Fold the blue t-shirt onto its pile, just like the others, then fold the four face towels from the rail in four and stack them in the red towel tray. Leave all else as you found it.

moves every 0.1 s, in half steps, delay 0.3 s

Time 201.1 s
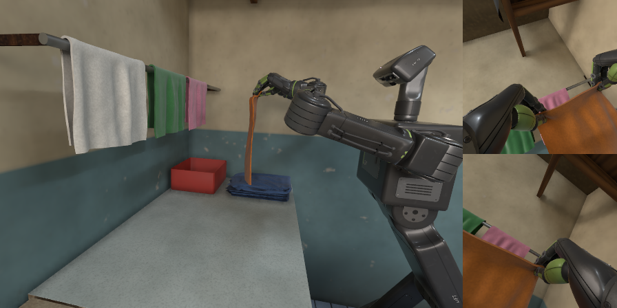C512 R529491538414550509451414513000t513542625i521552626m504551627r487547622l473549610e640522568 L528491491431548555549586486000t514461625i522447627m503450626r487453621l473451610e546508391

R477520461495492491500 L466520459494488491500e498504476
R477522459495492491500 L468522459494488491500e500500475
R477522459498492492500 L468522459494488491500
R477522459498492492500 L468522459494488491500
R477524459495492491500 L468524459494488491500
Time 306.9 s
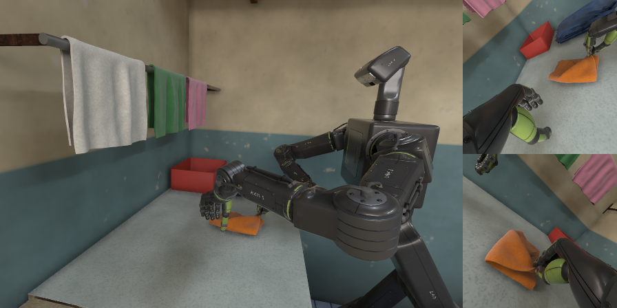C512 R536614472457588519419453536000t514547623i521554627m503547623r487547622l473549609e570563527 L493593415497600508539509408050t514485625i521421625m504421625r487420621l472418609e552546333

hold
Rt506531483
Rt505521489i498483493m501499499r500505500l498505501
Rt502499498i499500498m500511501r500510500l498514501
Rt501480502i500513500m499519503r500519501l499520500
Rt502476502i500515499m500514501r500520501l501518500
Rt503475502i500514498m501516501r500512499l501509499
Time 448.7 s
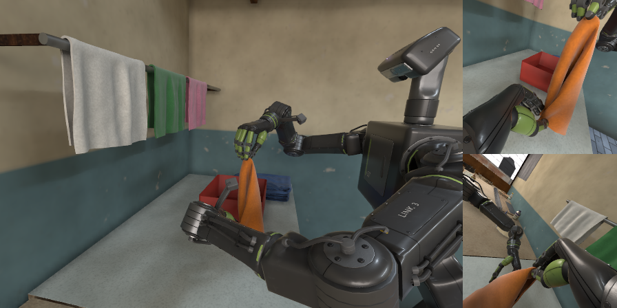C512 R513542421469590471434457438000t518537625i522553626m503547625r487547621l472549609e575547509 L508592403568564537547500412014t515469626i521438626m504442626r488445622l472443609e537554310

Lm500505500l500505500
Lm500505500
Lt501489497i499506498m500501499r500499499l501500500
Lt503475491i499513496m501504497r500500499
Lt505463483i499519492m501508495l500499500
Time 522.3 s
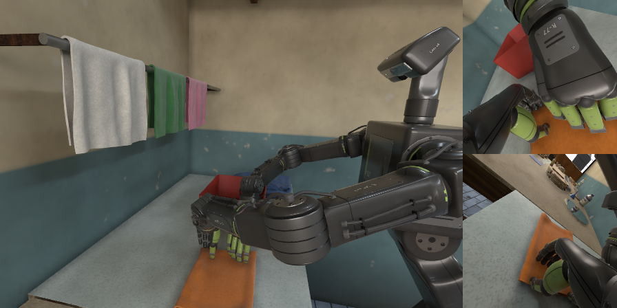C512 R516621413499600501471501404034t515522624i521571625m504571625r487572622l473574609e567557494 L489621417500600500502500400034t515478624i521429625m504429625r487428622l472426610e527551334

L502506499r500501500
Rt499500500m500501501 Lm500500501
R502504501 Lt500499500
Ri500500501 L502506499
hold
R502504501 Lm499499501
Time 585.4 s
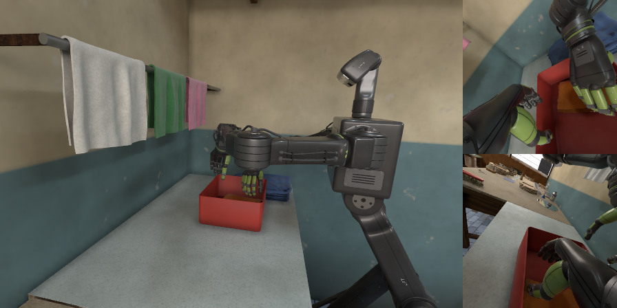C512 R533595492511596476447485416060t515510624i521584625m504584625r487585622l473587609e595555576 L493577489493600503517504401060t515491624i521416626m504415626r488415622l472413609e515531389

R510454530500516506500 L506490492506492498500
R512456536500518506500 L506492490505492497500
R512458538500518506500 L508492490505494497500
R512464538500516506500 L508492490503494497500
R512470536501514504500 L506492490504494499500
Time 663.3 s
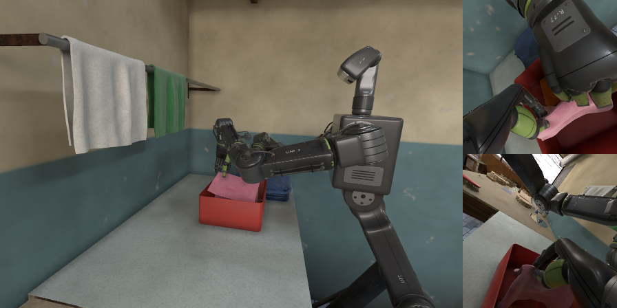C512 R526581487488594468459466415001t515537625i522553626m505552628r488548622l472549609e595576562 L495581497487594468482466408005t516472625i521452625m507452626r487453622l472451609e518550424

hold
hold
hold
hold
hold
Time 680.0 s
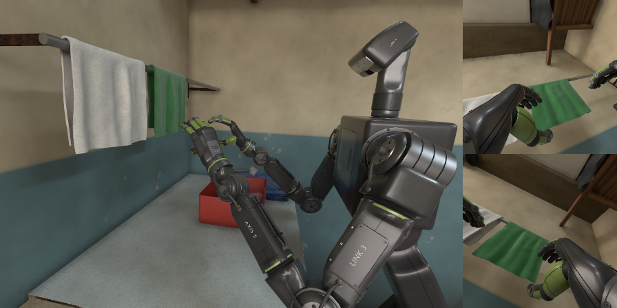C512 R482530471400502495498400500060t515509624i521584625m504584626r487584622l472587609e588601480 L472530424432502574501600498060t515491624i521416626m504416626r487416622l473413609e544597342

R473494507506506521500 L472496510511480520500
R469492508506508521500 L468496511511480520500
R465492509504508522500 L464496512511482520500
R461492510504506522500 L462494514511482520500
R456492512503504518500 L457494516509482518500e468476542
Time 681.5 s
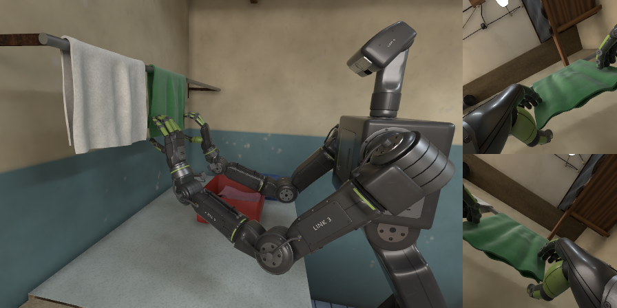C512 R454525479407463503537407491060t515509624i521584625m504584626r487584622l472587609e560588475 L442526433417461540462592510060t515491624i521416626m504416626r487416622l473413609e530585370

L502498499
hold
hold
hold
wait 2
R505498497t500506500i500495500m500495500r500495500l500496500 Lt500494500i500504500m500505500r500505500l500504500
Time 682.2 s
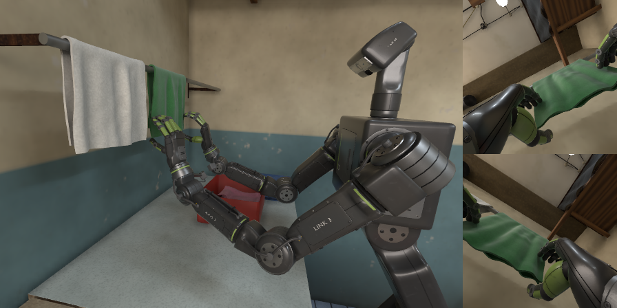C512 R454525479407463503536407491060t515509624i521584625m504584626r487584622l472587609e560588475 L442526433417462540462592509060t515491624i521416626m504416626r487416622l473413609e530586370

R509500495l500495500 L505498497l500505500e496496493
R511500495i500495500m500495500r500495500l500496500 Li500505500m500506500r500505500e495496491
R511498495t500504500i500495500m500494500r500495500l500496500 L505498497t500496500i500505500m500506500r500505500l500504500
Rt500504500i500495500m500494500r500495500l500496500 Lt500496500i500505500m500506500r500505500l500504500
R504498499t500504500i500495500m500494500r500494500l500496500 Li500505500m500506500r500506499l500504500
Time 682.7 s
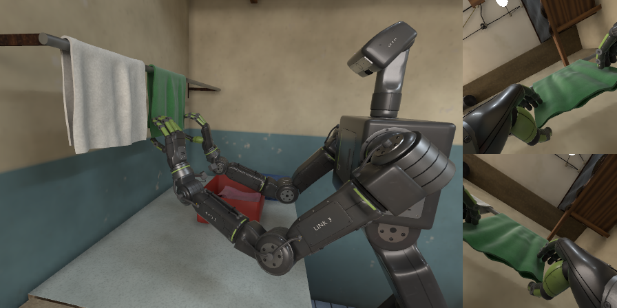C512 R455525479407463503536407491050t515514624i521579625m504579626r487580622l473582609e561589475 L443526433417462540462592509050t515485624i521420626m504421626r488420622l473418609e530585369

Rt500504500i500495500m500494500r500494500l500496500 Lt500496500i500506500m500506500r500506499l500504500
Rt500504500i500495500m500494500r500494500l500496500 Lt500496500i500506500m500506500r500505500l500504500
Rt500504500i500495500m500494500r500494500l500496500 Li500506500m500506500r500505500l500504500
Rt500504500i500495500m500494500r500494500l500496500 Lt499496500i500506500m500506500r500505500l500504500
Rt500504500i500495500m500494500r500494500l500496500 L504496499t499496500i500506500m500506500r500505500l500504500
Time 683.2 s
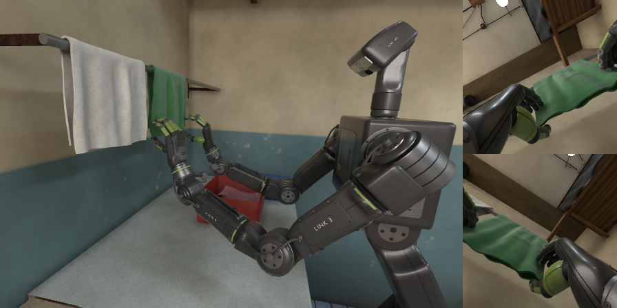C512 R456525479407463503536407491036t515520624i521571625m504570626r487571622l473576609e562589475 L443526432417462540462592509035t516480624i521428626m504431626r488429621l473424609e530586369

Rt500504500i500495500m500494499r500494500l500495500 Lt500496500i500506500m500506500r500505500l500505500
Rt500504500i500495500m500494499r500494500l500495500 Lt500495500i500506500m500506500r500505500l500505500
Rt500504500i500495500m500494500r500494500l500495500 Lt500495500i500506500m500506500r500505500l500505500
Rt500505500i500495500r500494500l500495500 Lt500495500i500506499m500506499r500505500l500505500
Rt500505500i500495500m500495500r500494499l500495500 Lt500495500i500506499m500506499r500505500l500505500
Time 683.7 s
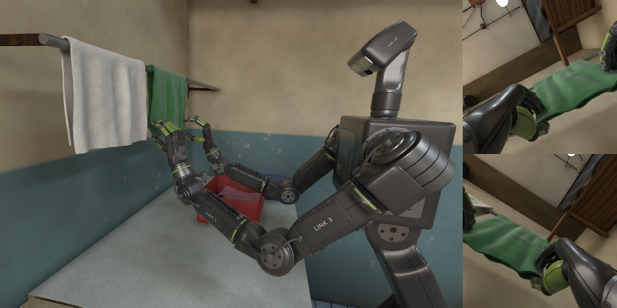C512 R456525479407463503536407491021t515526624i521564625m504560625r487561622l473569609e562589475 L443526433417462540462592509020t515474624i521438626m504440626r488437621l472431609e530586369

Rt500505500i500494500m500494500r500494499l500495500 Lt500495500i500506500m500506500r500505500l500506500
Rt500505500i500494500r500494500l500495500 Lt500495500m500505500r500505500l500506500
Rt500505500i500494500m500495500r500495500l500494500 Lt500495500i500505500m500505500r500505500l500506500
Rt500505500i500494500m500495500r500495500l500494500 Lt500495500i500506499m500504500r500505500l500506500
Rt500505500i500493499l500494500 Lt500494500i500506499r500505500l500506500
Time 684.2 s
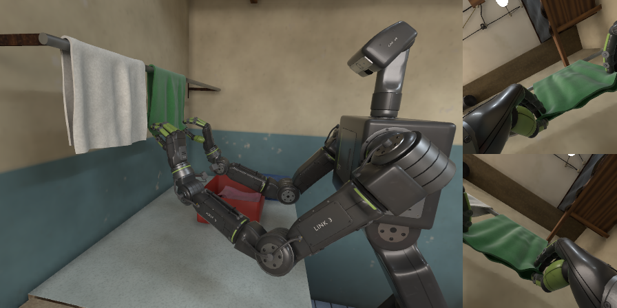C512 R456525479407463503536407491006t515533624i521555626m504552626r487552622l473561609e562589475 L443526433417462540462592509004t515467624i521446626m504449626r488445622l472440609e530586369

Rt500507500m500496499l500494500 Lt500492499r500505500l501506500
Rt500504499i500497499l500494500 Lt502483494i499509496m501507496l501506500
Rt502518494i499490496m501492496 Lt503469487i498516493m501511494
Rt503531486i498482492m502489494 Lt505459479i498521489m502514492
Rt505540480i497477489m502487492 Li497520490
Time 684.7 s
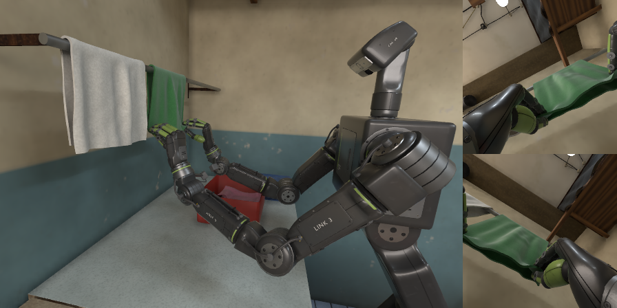C512 R456525479407463503536407491001t515534626i521551626m503550627r487547622l472550610e562589475 L443526433417462540462592509000t515466625i521451625m504450627r487453622l472450610e530586369

Lt505461480m503512493
Rm500486492
hold
hold
L503498497
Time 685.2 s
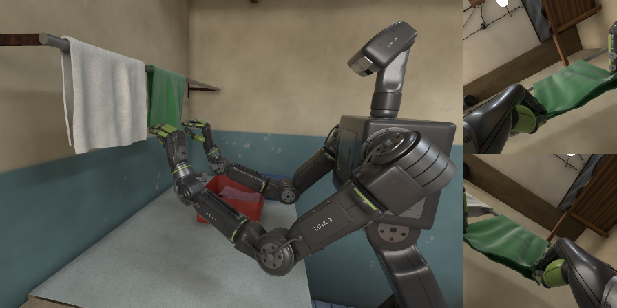C512 R456525479407463503536407491000t516537625i521549625m503548626r487547622l472549610e562589475 L443526433417462540462592509000t515462624i522450626m504452626r487453622l473451610e530586369

L503498495
hold
hold
hold
hold
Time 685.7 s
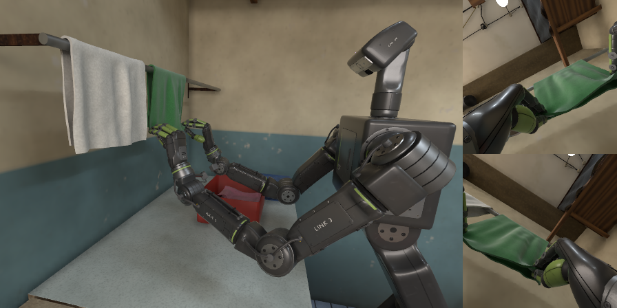C512 R456525479407463503536407491000t516537625i521549625m505549626r487547622l472549610e562589475 L443526432417462540462592509000t515461624i522450626m505451626r487453622l473451610e530586369

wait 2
B494500500
B482500500
B467500500
B455500500
R517490495502502501500 B447500500
B445500500
R496500499500500500500 B449500500
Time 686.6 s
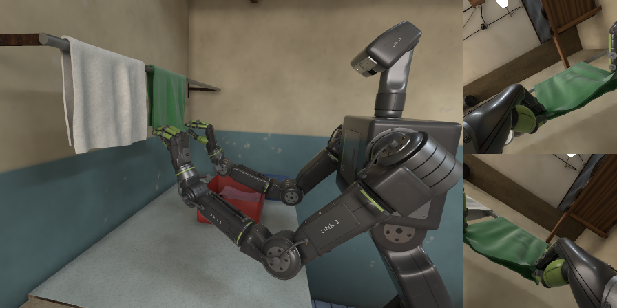C512 R464526477407464503536407491000t516537625i521549625m505549626r487547622l472549610e575590471 L451527430417462541462592509000t515461624i522450626m505451626r487453622l473451610e543586365

B459500500
L488504503 B472500500
R490504503 B488500500
hold
hold
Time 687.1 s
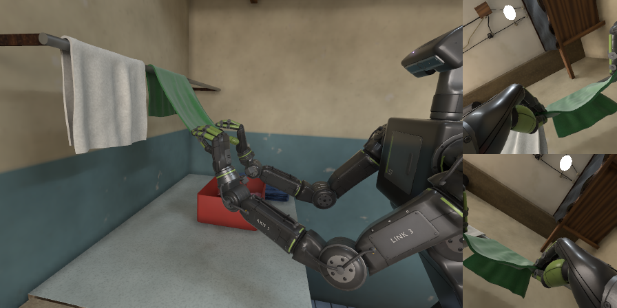C512 R492525469407463504537408490000t516537625i521549625m505549626r487547622l472549610e597589465 L479525423417461540462592510000t515461624i522450626m505451626r487453622l473451610e566585360

hold
hold
hold
hold
hold
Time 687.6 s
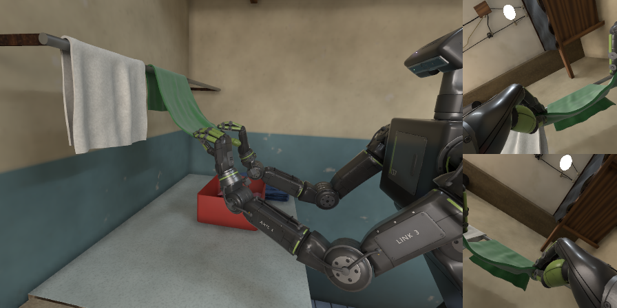C512 R491526470407463504536407491000t516537625i521549625m505549626r487547622l472549610e598589465 L478527423417462540462592509000t515461624i522450626m505451626r487453622l473451610e566586359

hold
hold
hold
hold
hold
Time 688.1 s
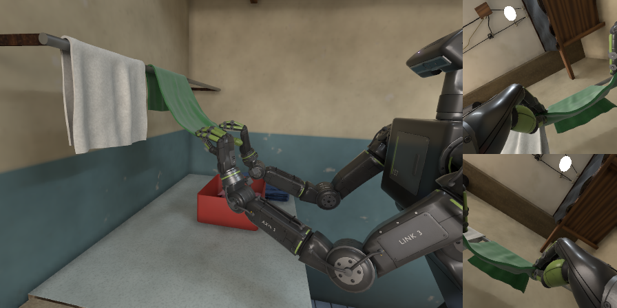C512 R492525469407463504536407491000t516537625i522549625m505549626r487547622l472549610e598589465 L479526423417462540462592509000t515461624i522450626m505451626r487453622l473451610e566586359

hold
hold
Le506500513
L503496497e514504527
Le517504533
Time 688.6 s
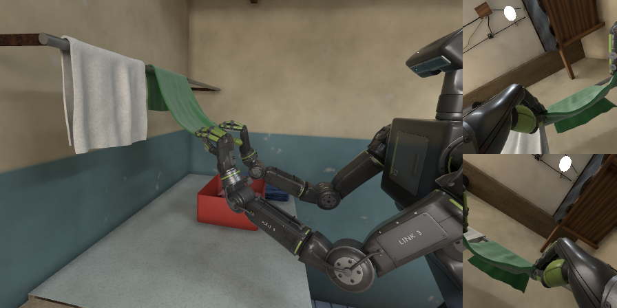C512 R492525469407463504536407491000t516537625i522549625m505549626r487547622l472549610e598589465 L479526423417462540462592509000t515461624i522450626m505451626r487453622l473451610e567586359

L504496499e516502535
Le516500535
Le516498535
R504494499 L503496497e515496531
R507486496499500498500 L507488496499500498500e510500516
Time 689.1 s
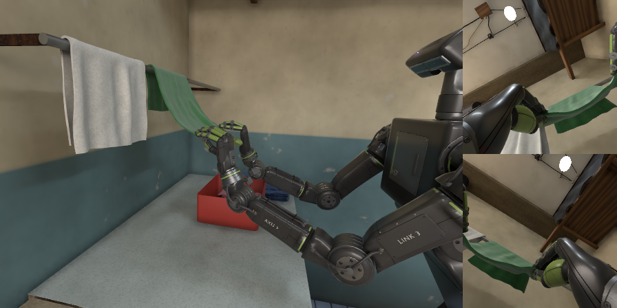C512 R492525469407463504536407491000t516537625i522549625m505549626r487547622l472549610e598589465 L479526423417462540462592509000t515461624i522450626m505451626r487453622l473451610e571587367

R515476494498500494500 L515476494498500494500e508506500
R521466492497500490500 L525464491497500490500e511512493
R528456488497500488500 L530454488497500488500
R532452487496500486500 L534448487498500486500
R532450489496500485500 L534448487498500484500
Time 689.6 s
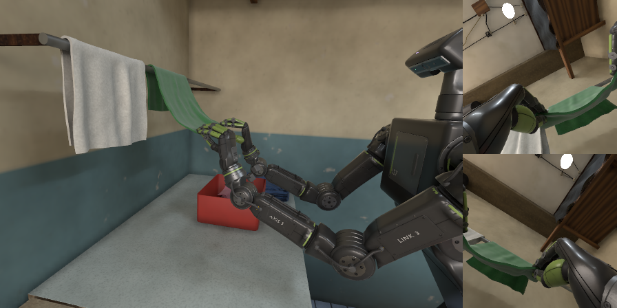C512 R494521469406467504533406492000t516537625i522549625m505549626r487547622l472549610e600590465 L482522422415466541466594508000t515461624i522450626m505451626r487453622l473451610e575589370

R532450489496500485500 L534448489496500485500
R532452487496500486500 L534452489496500485500
R532454487496500486500 L536456486495500483500
R534456487496500485500 L536458486495500483500
R534462487495500483500 L536460486495500483500t505464481e492494500
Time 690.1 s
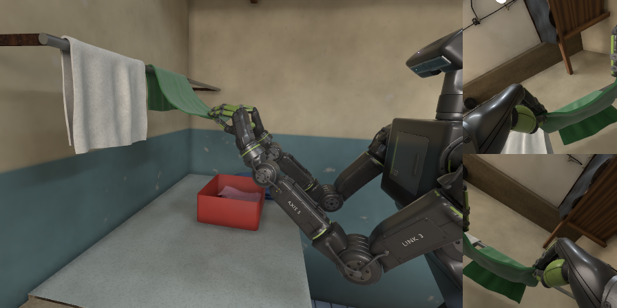C512 R502509466402481505519402495000t516537625i521549625m505549626r487547622l472549610e601591466 L490509419411480542480598505000t515461624i522450626m505451626r487453622l473451610e578590371

R532464487495500481500 L534464487495500483500e484490494
R530466488497498480500 L531466485495500481500e475486492
R530466488496498478500e479476522 L531466485494500479500e467480492
R530466488494500479500e475470531 L532466487496500478500e461474492
R530466490494500479500e473462538 L530466488496498478500e456468491
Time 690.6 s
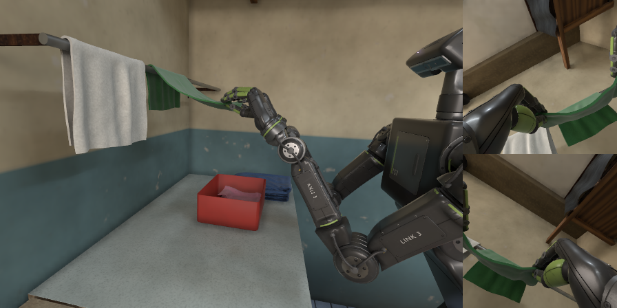C512 R511499463400500504500400500000t516537625i521549625m505549626r487547622l472549610e598589467 L500499415409500542500600500000t515461624i522450626m505451626r487453622l473451610e575588370

R530468490496500478500e473454545 L530470488494498479500e452462492
R530470488496500478500e473448547 L532472487494500477500e452456492
R530474488494500477500e474444542 L532474487494500477500e450452493
R532476487494498477500 L531476485494500479500e452446492
R534480487494498479500 L533480483494500479500e457446493
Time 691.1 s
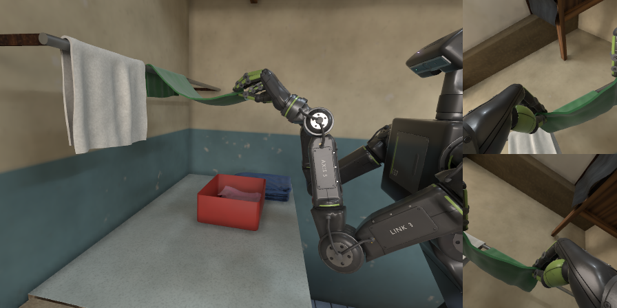C512 R518492460402518504482402504000t516537625i521549625m505548626r487547622l472549610e591578477 L507493413411518541518598496000t515461624i522450626m505451626r487453622l473451610e564579368

R535482484494500479500 L535484482494500477500e459442492
R537488482496500476500e474444517 L538488479494498477500e462442491
R538492479496500478500e481440528 L540492479494498479500e466442488
R538494479497500480500e479446514 L539494477495500481500e469444484
R535494476497500482500e476452496 L534496474495500483500e473448483
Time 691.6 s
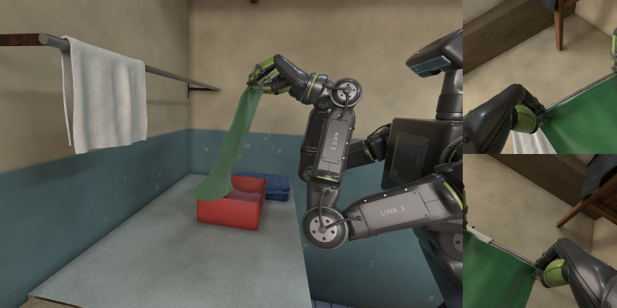C512 R527489457408538501462408509000t516537625i521549625m505548626r487547622l472549610e584563482 L516489408416538539538592492000t515461624i522450626m505451626r487453622l473451610e552564366

R529496476496500485500 L527496476496500485500e480458487
R520496482497500490500 L520496482497500488500e485468490
R512496491 L512498491e492486494
R505498497499500498500
hold
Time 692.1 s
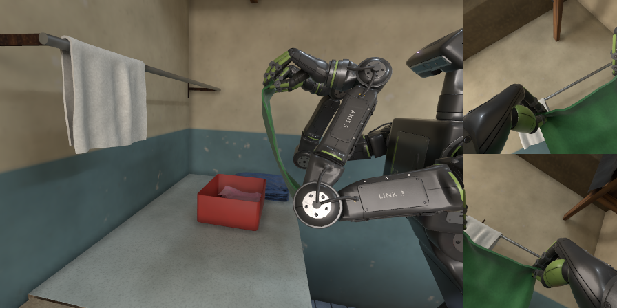C512 R535489452414551500449415512000t516537625i521549625m505548626r487547622l472549610e578552482 L524489403423551537551585489000t515461624i522450626m505451626r487453622l473451610e545552362

hold
hold
hold
hold
hold
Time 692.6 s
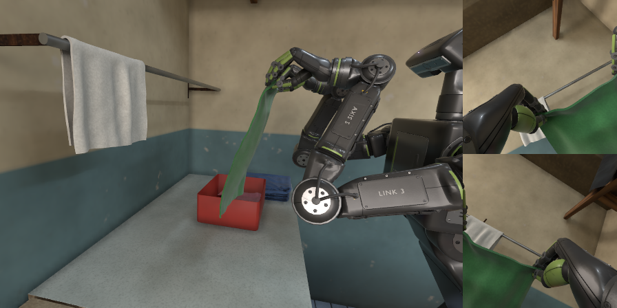C512 R536489451414552500449415512000t516537625i521549625m505548626r487547622l472549610e578551482 L524489403423552537552585488000t515461624i522450626m505451626r487453622l473451610e545551362

hold
hold
hold
hold
hold
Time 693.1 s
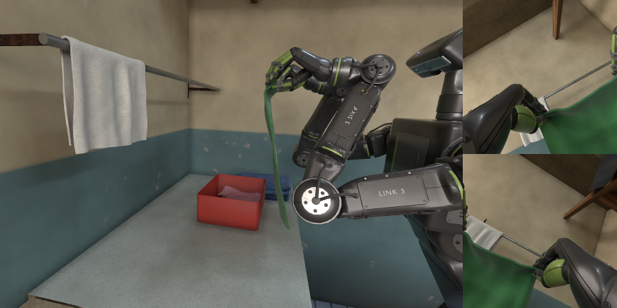C512 R536489451414552500449415512000t516537625i521549625m505548626r487547622l472549610e578551482 L524489403423552537552585488000t515461624i522450626m505451626r487453622l473451610e545551362

hold
hold
hold
hold
hold
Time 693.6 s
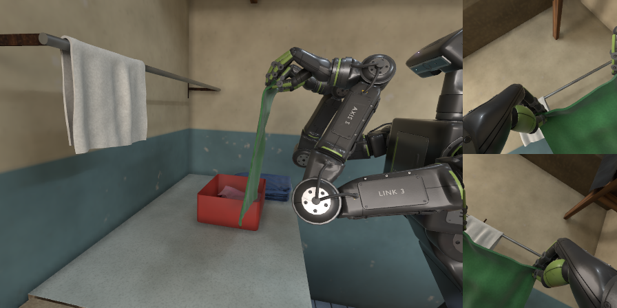C512 R536489451414552500449415512000t516537625i521549625m505548626r487547622l472549610e578551482 L524489403423552537552585488000t515461624i522450626m505451626r487453622l473451610e545551362

hold
hold
hold
hold
hold
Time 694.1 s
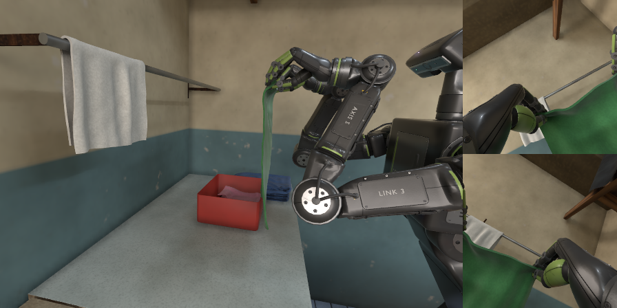C512 R536489451414552500449415512000t516537625i521549625m505548626r487547622l472549610e578551482 L524489403423552537552585488000t515461624i522450626m505451626r487453622l473451610e545551362

hold
hold
hold
hold
hold
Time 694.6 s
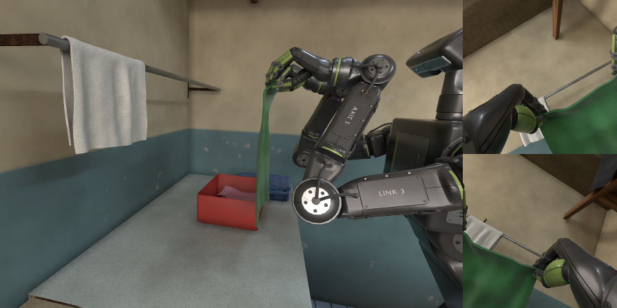C512 R536489451414552500449415512000t516537625i521549625m505548626r487547622l472549610e578551482 L524489403423552537552585488000t515461624i522450626m505451626r487453622l473451610e545551362

hold
hold
hold
hold
hold
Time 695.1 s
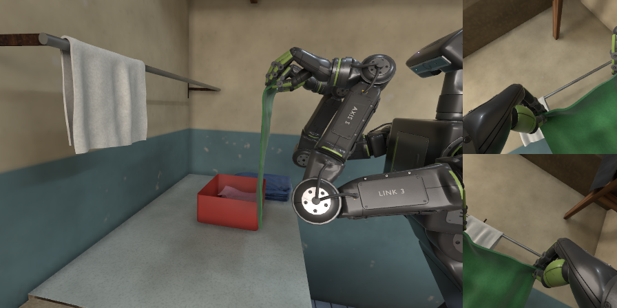C512 R536489451414552500449415512000t516537625i521549625m505548626r487547622l472549610e578551482 L524489403423552537552585488000t515461624i522450626m505451626r487453622l473451610e545551362

hold
hold
hold
hold
hold
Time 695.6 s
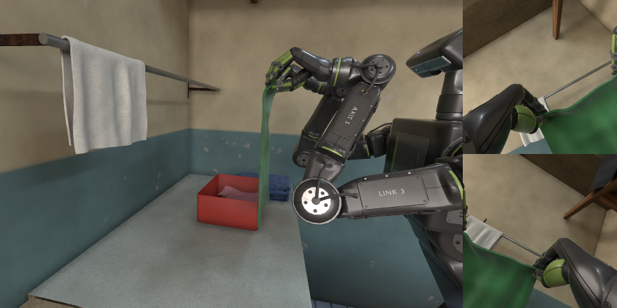C512 R536489451414552500449415512000t516537625i521549625m505548626r487547622l472549610e578551482 L524489403423552537552585488000t515461624i522450626m505451626r487453622l473451610e545551362

hold
hold
hold
hold
hold
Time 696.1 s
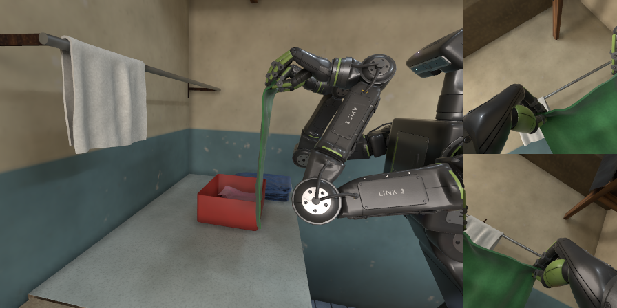C512 R536489451414552500449415512000t516537625i521549625m505548626r487547622l472549610e578551482 L524489403423552537552585488000t515461624i522450626m505451626r487453622l473451610e545551362

hold
hold
hold
hold
hold
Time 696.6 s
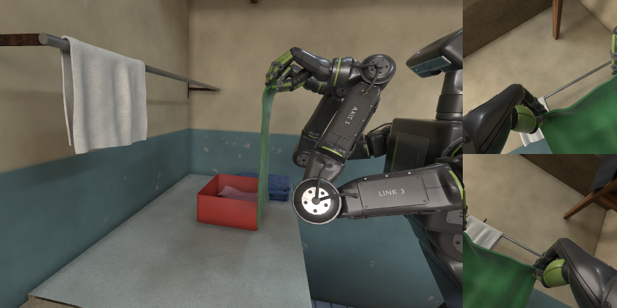C512 R536489451414552500449415512000t516537625i521549625m505548626r487547622l472549610e578551482 L524489403423552537552585488000t515461624i522450626m505451626r487453622l473451610e545551362

hold
hold
hold
R493498496e503498505 L495496495
R483498490499500498500e503492512 L483496492499500498500e493498475
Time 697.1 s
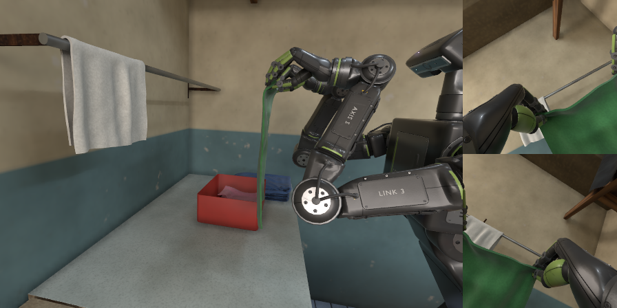C512 R536489451414552500449415512000t516537625i521549625m505548626r487547622l472549610e578551482 L524489403423552537552585488000t515461624i522450626m505451626r487453622l473451610e545551362

R472496487499500496500e503488512 L472498487499500496500e489494458
R462496483498498494500e499490502 L464498483499500496500e488494449
R456498483500498494500e494494493 L457498480499500496500e489492445
R454500481498500494500e496490499 L456498481498500494500e489492445
R456498481499500496500e498482507 L458498482500500494500e495490450
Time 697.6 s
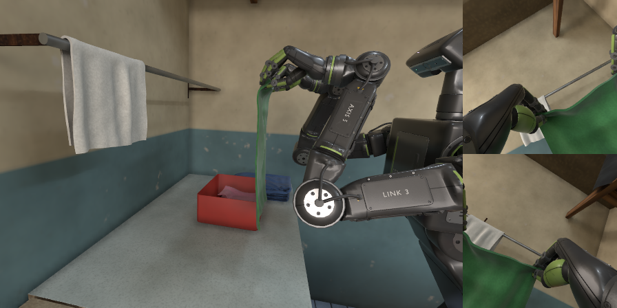C512 R529489449416554499446417512000t516537625i521549625m505548626r487547622l472549610e578549484 L518489401424554537554584488000t515461624i522450626m505451626r487453622l473451610e543550355

R458496484499500496500e496484501 L460498484500500494500e496494464
R461498488498498494500e494488493 L461498486498498494500
R463500487498498494500e495486497 L463498485499498496500
R465498487498500494500e497478505 L465498487499500496500
R466498488498500494500e496482501 L468500488498500494500
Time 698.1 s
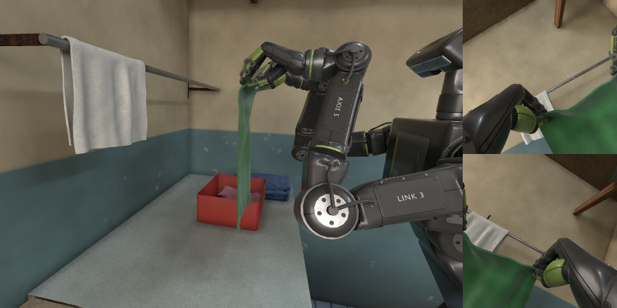C512 R517489445419559498441420513000t516537625i521549625m505548626r487547622l472549610e577545483 L506489396427559536559580487000t515461624i522450626m505451626r487453622l473451610e542548344

R468498490499498496500 L470498489498500494500
R473500491499498496500 L473500491498500494500
R475500492498500494500e494488491 L475500490498498494500
R478502494498500494500e499486502 L478500494499498496500
R480506493498500494500e502484508 L480506495499500496500
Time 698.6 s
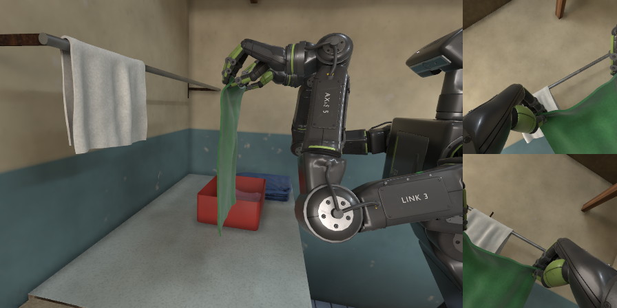C512 R507490441422563497437423513000t516537625i521549625m505548626r487547622l472549610e575540482 L496490393431563535563576486000t515461624i522450626m505451626r487453622l473451610e541547341

R480512495498500494500e502494506 L482514494498500494500
R482522494498500494500 L482522494500500492500
R482528494498500494500 L482528494500500494500
R484534496498500494500 L484534494498500494500
R484542496498500492500 L484542494498500494500
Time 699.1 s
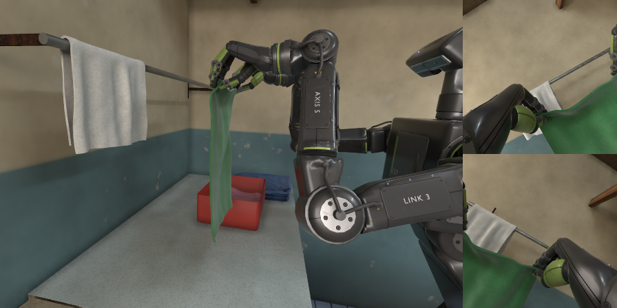C512 R500493440426568496433427514000t516537625i522549625m505548626r487547622l472549610e575538482 L490493391434568534567572486000t515461624i522450626m505451626r487453622l473451610e542548340

R487546497498500492500 L486544495498500494500
R489548497498500494500 L489546499498500494500
R491546498499500496500 L492546500498500494500
R494542500499500496500 L494542500498500494500
R498532501499500496500 L496532499
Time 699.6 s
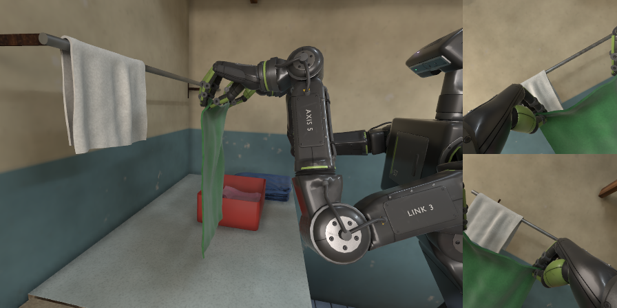C512 R496505438431572495428432515000t516537625i522549625m505548626r487547622l472549610e575544481 L485505390438572533571568485000t515461624i522450626m505451626r487453622l473451610e544555337

R501522502499500496500 L500522500499500496500
R502510501 L502510499
hold
hold
hold
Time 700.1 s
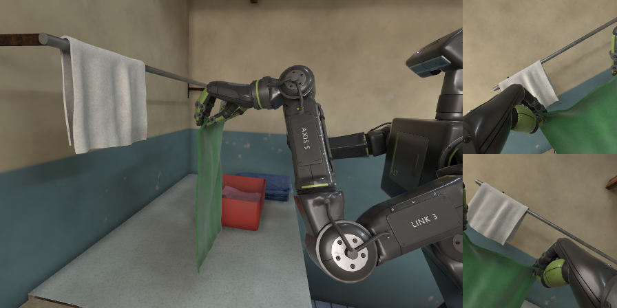C512 R494514438433574494426435515000t516538625i522549625m505548626r487547622l472549610e577549481 L484514390441574532574565484000t515461624i522450626m505451626r487453622l473451610e546560336

hold
hold
hold
L503498503
R503496503
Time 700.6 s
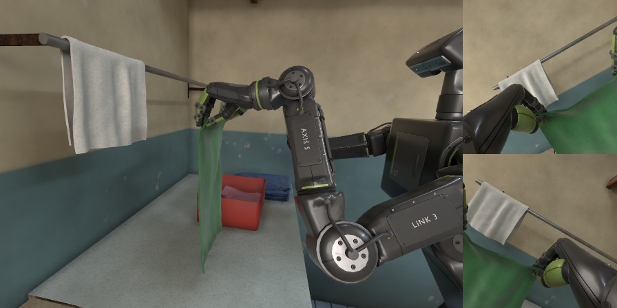C512 R494514438433574495426435515000t516538625i522549625m505548626r487547622l472549610e577549481 L484514390441574532574565484000t515461624i522450626m505451626r487453622l473451610e546560336

hold
R504498501
hold
hold
hold
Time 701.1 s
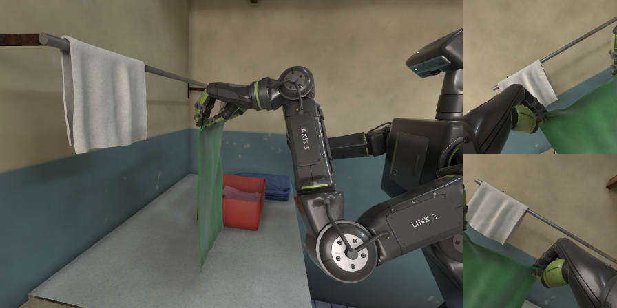C512 R494514438433574495426434515000t516538625i522549625m505548626r487547622l472549610e577549481 L484514390441574532574565484000t515461624i522450626m505451626r487453622l473451610e546560336

hold
hold
hold
hold
hold
